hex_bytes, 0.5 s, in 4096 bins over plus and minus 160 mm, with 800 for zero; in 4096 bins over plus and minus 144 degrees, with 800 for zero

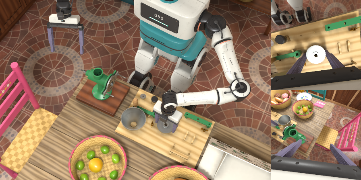R -327 1385 992, -2 87 -50, -99 5 13, 128. L 136 1636 720, 0 100 0, 84 0 -54, 83. Base. Camera 1664, -1 87 49, 100 1 0

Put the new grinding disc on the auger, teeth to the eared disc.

80080080080080080000080C7A256D82C7FC7DD6DF800800800
